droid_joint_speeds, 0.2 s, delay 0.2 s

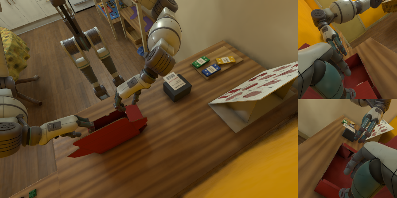R joints 33 32 -20 95 79 -86 -61, 606 -183 130, 0 13 -99, 6 99 13, 36, tips 21 30 153, 30 86 154, 6 86 154. L joints 48 37 -47 94 95 -68 -59, 610 52 157, 0 -25 -97, 5 97 -25, 34, tips 21 -31 153, 30 -85 154, 6 -86 155. Torso joints 561. Base. Camera 952 35 688, -49 18 -85, 50 86 -11

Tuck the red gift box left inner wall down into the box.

[0.03, -0.05, -0.17, -0.15, -0.26, 0.09, -0.05, 0.69, 0.000, 0.000, 0.000, 0.000, 0.000, 0.000, 0.000, 0.000, 0.000, -0.26, -0.20, 0.38, -0.61, 0.67, -0.17, -0.85, 0.55, 0.000, 0.005, 0.000, 0.000, -0.005, 0.000, 0.000, -0.007, 0.000, 0.000, 0.000, 0.000, 0.00]
